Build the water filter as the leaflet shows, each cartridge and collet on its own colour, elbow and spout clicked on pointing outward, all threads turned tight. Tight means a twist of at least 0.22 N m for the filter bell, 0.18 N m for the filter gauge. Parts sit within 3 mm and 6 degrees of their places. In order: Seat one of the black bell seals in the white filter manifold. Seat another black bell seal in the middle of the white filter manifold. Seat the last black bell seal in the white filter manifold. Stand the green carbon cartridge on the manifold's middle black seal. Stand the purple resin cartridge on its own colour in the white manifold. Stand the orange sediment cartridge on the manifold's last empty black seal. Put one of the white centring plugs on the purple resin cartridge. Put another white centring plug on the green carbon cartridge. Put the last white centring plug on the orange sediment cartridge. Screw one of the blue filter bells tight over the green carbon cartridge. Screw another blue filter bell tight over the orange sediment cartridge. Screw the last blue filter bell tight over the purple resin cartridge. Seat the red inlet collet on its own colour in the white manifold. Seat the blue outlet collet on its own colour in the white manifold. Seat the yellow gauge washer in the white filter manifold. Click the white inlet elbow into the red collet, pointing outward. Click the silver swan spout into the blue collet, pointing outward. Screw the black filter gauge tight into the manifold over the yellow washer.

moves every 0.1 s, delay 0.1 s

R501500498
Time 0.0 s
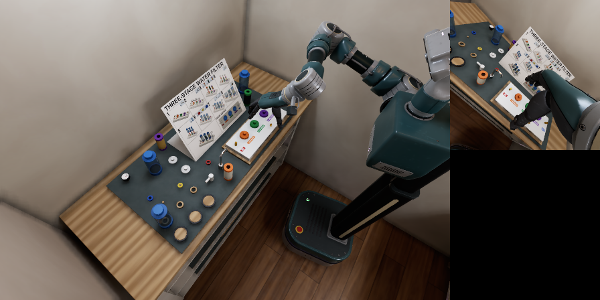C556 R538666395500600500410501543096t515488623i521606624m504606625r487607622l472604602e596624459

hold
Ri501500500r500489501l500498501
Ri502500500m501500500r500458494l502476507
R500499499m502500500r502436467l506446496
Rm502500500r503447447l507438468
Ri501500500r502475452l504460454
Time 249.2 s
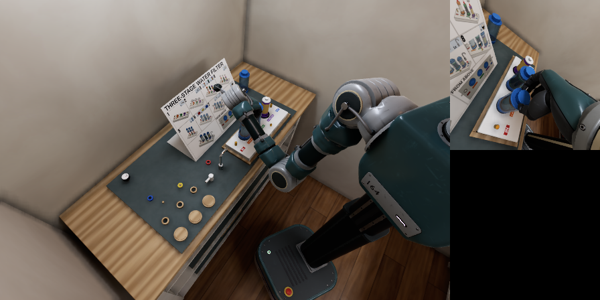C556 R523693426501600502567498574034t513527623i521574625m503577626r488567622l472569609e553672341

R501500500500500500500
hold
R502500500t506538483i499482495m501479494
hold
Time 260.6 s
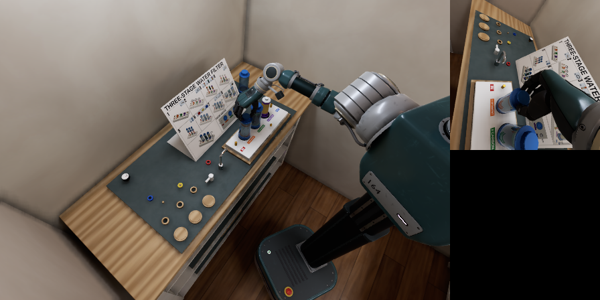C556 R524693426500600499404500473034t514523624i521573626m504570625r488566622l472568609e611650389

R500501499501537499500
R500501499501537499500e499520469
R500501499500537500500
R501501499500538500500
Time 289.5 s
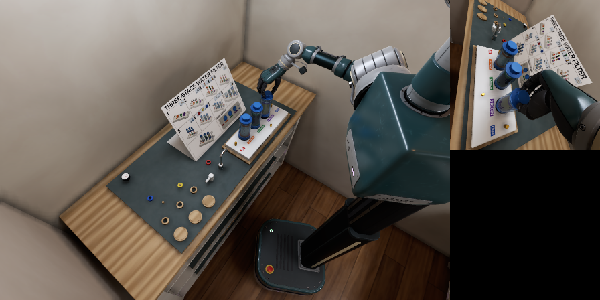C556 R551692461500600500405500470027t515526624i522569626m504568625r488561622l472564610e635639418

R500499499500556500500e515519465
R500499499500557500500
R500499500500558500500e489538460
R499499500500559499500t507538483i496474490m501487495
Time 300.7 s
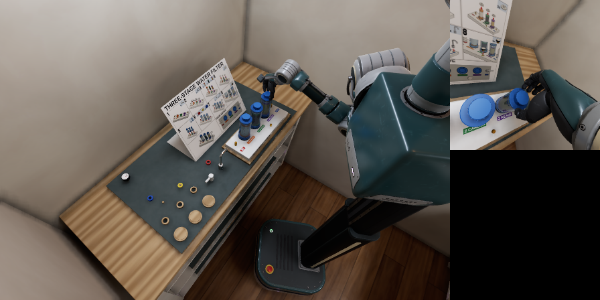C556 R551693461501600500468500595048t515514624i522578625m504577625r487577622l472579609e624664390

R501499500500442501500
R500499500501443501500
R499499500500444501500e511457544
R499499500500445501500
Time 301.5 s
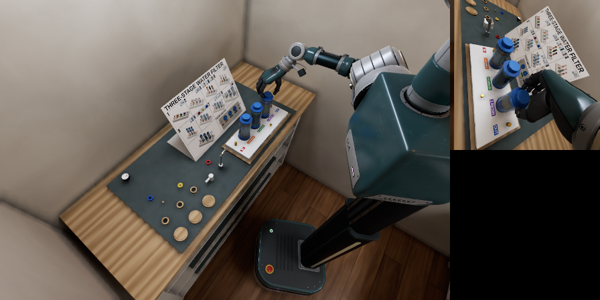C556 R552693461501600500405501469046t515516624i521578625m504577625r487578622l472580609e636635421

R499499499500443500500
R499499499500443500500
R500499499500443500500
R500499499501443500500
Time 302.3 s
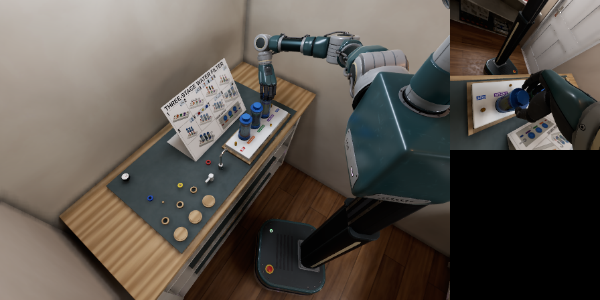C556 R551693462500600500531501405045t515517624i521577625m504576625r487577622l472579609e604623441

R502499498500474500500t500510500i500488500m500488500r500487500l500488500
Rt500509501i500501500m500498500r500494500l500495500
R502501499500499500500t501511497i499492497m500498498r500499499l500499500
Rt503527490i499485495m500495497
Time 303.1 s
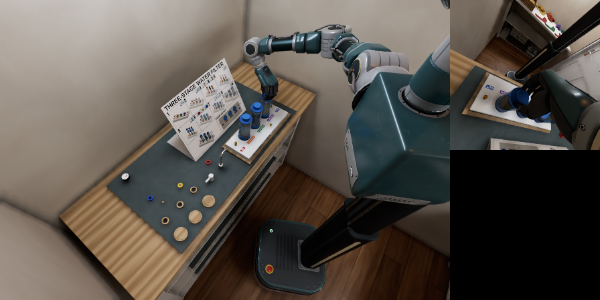C556 R551693462500600500569500427027t515528624i521571625m503568625r487563621l472565609e598617444

R503500498500541500500
R503500498500552500500
R503500498500553500500e524488500
R503500498500552500500
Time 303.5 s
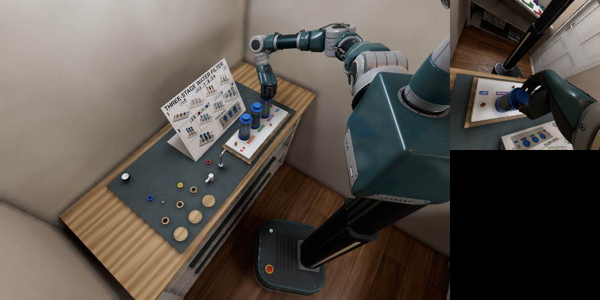C556 R551693462500600500524500403026t513527624i523570625m504568625r487561621l472563609e605614444

R502500497499550500500
R502500497499551500500
R502500498499554500500t508538483i497475492
R503500498500557500500
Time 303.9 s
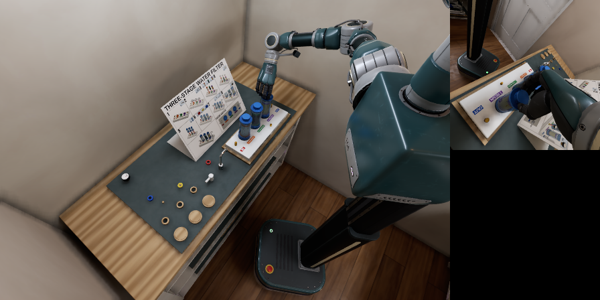C556 R551693462500600500466500406026t513527624i523569625m504567625r487561621l472563609e616614442

R503499498500559500500e550528463
R502500499500560500500e545532458
R502500499499560500500e538535455
R502500499499558501500e527542451
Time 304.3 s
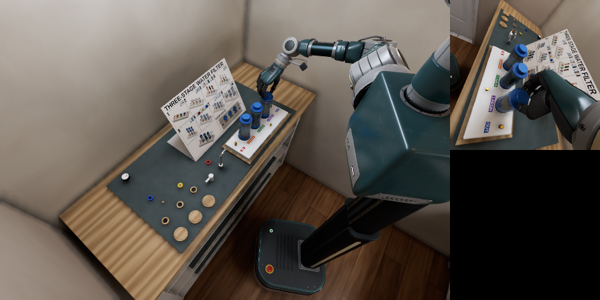C556 R551693462501600501410501456027t514527624i521570626m504567625r487561621l472563609e635623429

R501500499499557501500e516546450
R501500499500556500500e507542454
R501500499500555500500
R501500499500556500500e484545460
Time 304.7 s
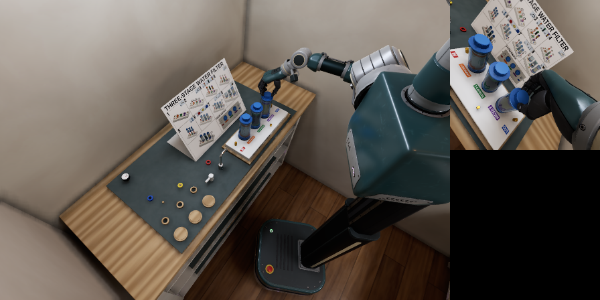C556 R551693461501600500404501530026t515527624i521570626m504567625r487561621l472563609e642639411

R501501500500557501500
R500501500500559500500
R500501500500559500500
R500501501499559500500
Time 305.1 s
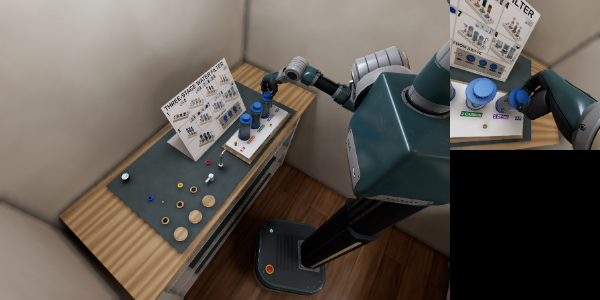C556 R551693461500600500450500587026t515527624i521570626m504567625r487561621l472563609e632658395

R501501501499559500500
R501501501500559500500t505532488i500480494m501490497e433521493
R501502501500559500500t502513497i500492498m500497499
R501501501500557500500t501500500i500501500m500501500
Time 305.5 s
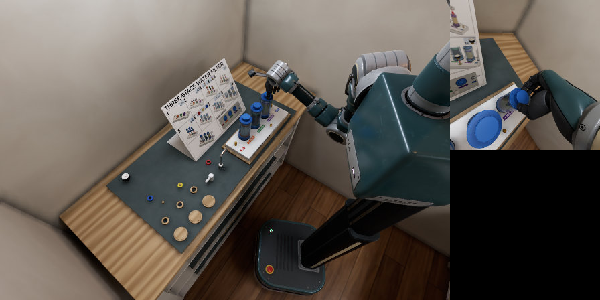C556 R551693461500600500526500596027t515526624i521569626m504566625r487561621l472563609e607670388

R501501500500539499500t501499500i499502500m500501500r500502500l500502500e447503497
R501502499500516499500t502499500i499503500m500502500r500503500l500503500
R503501499500485500500t502499500i500503500m500502500r500504500l500504500
R505500500500461501500t501495500i500505500m500504500r500506500l500506500
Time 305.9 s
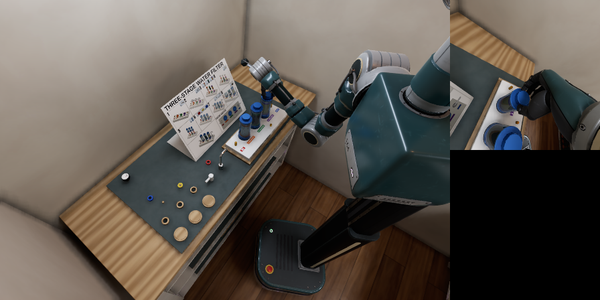C556 R550693462500600500571500570032t514523624i521572626m503569626r487563621l472565609e588672387

R506499500501446500500t501491500i500508500m501509499r500513500l500514500
R505499499501443500500i500505500m501508500
R503500499501442501500t500496500i500501500m501504500r500509500
R502500499500443501500t500499500e568472516
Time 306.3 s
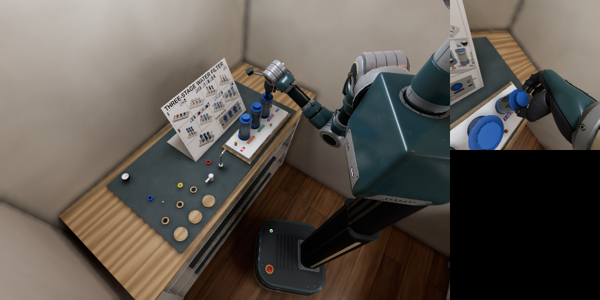C556 R551693462501600500516500599047t515516624i521579626m504577625r487574621l472577609e608671386

R502499500501443501500t500501500
R503499500500443501500l501500500
R503499500500442502500
R502498500500443502500e535448543
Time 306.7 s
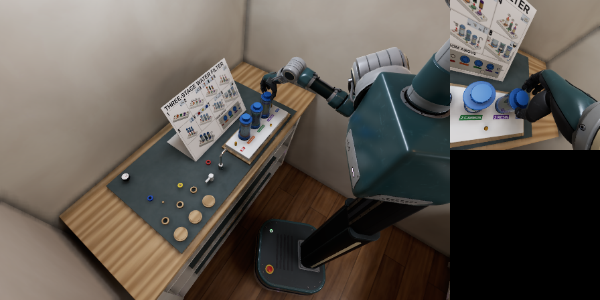C556 R551693462502600500440501580047t515516624i521577626m504577625r487578621l472580609e632658395

R501498500500444502500
R501498500500445501500e501464540
R501499501500445501500
R500499500500444501500
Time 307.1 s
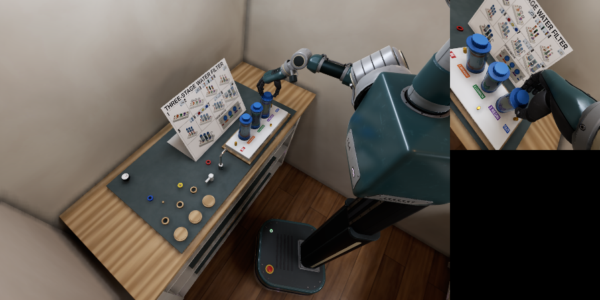C556 R552693461501600500401501515046t515516624i521577626m504577625r487578621l473580609e641639412

R499499500500442501500
R499498500500442501500
R500499500500442501500
R500499499500442500500t500502500i500497500m500498500r500499500l500499500
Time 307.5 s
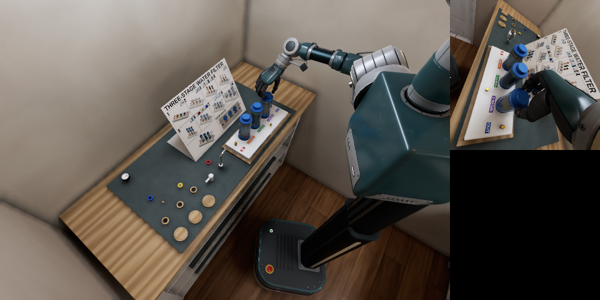C556 R551693462500600500420500440046t515516624i521577626m504577625r487578621l473580609e629632427

R500499498501442500500t500507500i500491500m500492500r500493500l500493500
R500499499501444500500t500512500i500487500m500488500r500488500l500488500
R501499499500461500500t500511500i500486500m500488500r500489500l500488500
R502499500500482500500t500511500i500498499m500488500r500489500l500488500
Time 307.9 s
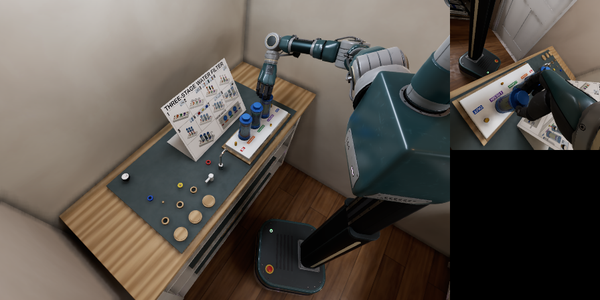C556 R551693462500600500486500401034t515522624i521571626m504571626r487572621l473574609e612625438

R502499499t500510497i500490497m500498498r500494500l500495500
Rt501526491i500482494m500495496
Rt503539482i499474491m500490494
Rt504538483
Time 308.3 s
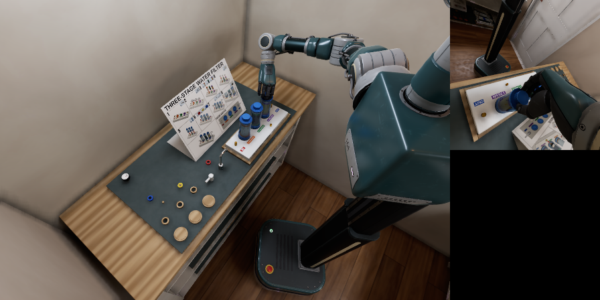C556 R551693462500600500502500400029t515525624i521570626m504568626r487562621l473564609e609624439

Rt504538483i499471490m501486495r500498500l500498500
R501499498
hold
R503499498t505538483i497472490
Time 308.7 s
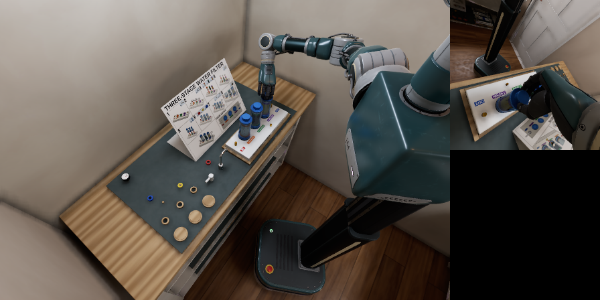C556 R551693462500600500502500400027t514527624i523569626m504568625r487560621l473563609e609624439

R503500498
hold
Rt508538483
hold
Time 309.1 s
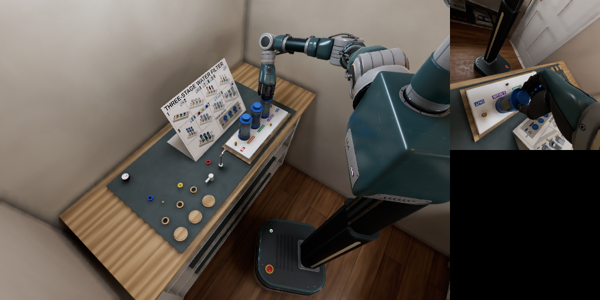C556 R552693462500600500502500400027t513526624i521569626m504568626r487560621l473562609e609624439

hold
R502500498500522500500
R502500497500545500500
R502500498500559500500
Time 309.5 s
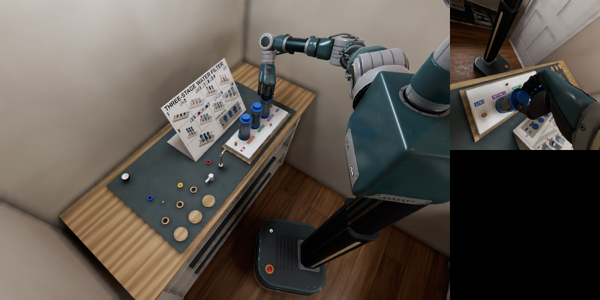C556 R551693462500600500484500401027t514526624i521569626m504568625r487560621l473562609e615626437

R502500498500561500500e546519470
R502500498500561500500
R502500499500561500500
R502500499500561500500t508539483
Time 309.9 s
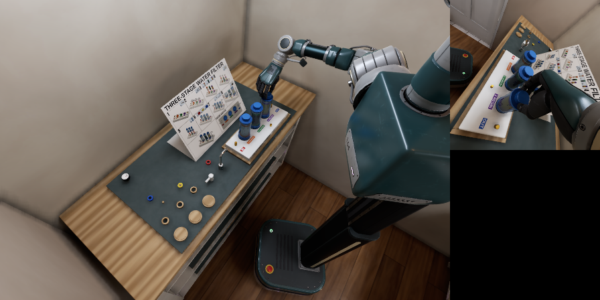C556 R551693461500600500423500436027t514526624i521569626m504568626r487560621l473562609e629632428

R502500499500560500500e530519459
R502501499500559500500e519527457
R502501499500556500500
R502500499500548500500e498531465
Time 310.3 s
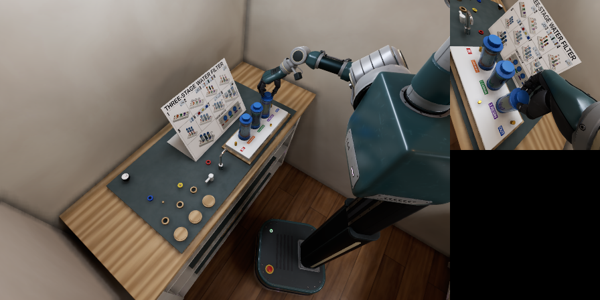C556 R551693461501600500401501512027t516527624i521570626m504568626r487560621l473562609e641639412

R501500499500539500500
R501501499500533500500
R501501499500531500500
R501501499500530499500
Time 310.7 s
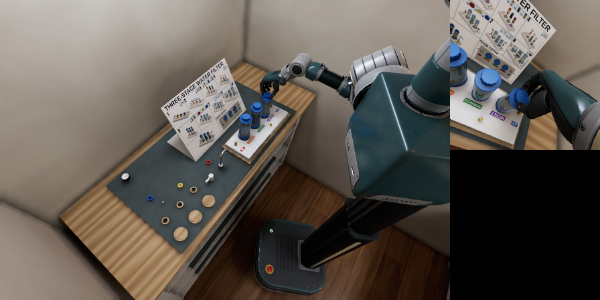C556 R551693461500600500423500564027t518527624i521570626m504567625r487560621l473562609e639651399

R501501500500530499500t502538483i499470489
R501501500500530499500
R501501499500530500500
R501501500499530500500
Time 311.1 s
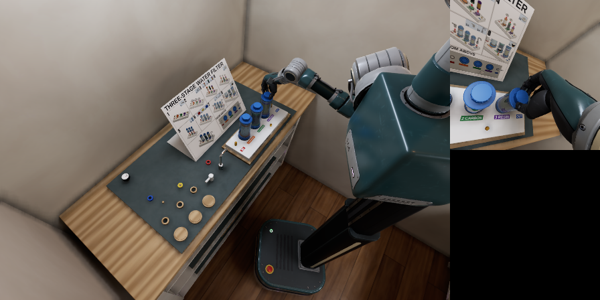C556 R552693461500600500455499589026t517527624i524569626m504567625r487560621l473562609e629661392

R501501500499530499500
R501501500499530499500
R501501500500530499500t508538482
R502501500500530499500
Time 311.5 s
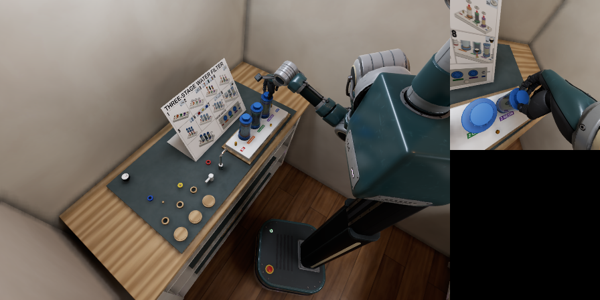C556 R551693461499600500494500600026t512527624i526568626m504567625r487560621l473562609e616668386

R503501500499530499500t512539482e465508500
R503501499499531499500
R501499499500500500500t516540482
Rt519540482i493474489m500486495
